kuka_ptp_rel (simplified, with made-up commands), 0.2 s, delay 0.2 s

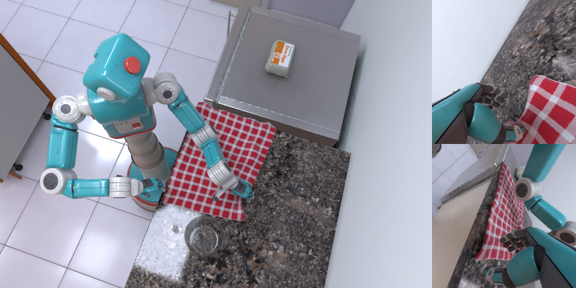R joints 72 28 -70 107 86 -67 -46, 313 31 989, 27 9 -96, -38 92 -2, 38, tips 10 7 82, 14 55 83, 3 55 83, -8 55 80, -18 56 72. L joints 37 25 0 95 -5 -99 40, 406 308 971, 3 5 -100, -63 -77 -6, 41, tips 9 -5 82, 14 -56 82, 2 -57 83, -9 -56 81, -18 -57 73. Torso joints 402. Camera 614 129 2122, -34 12 -93, 27 96 3

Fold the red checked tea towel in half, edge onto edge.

R: PTP_REL {A1 -2.72, A2 -1.34, A3 2.84, A4 -0.70, A5 -1.69, A6 -2.32, A7 -0.85}
L: PTP_REL {A1 0.32, A2 -3.00, A3 2.81, A4 -0.89, A5 -3.23, A6 1.04, A7 -3.12}
SET_torso({t1 15.7})
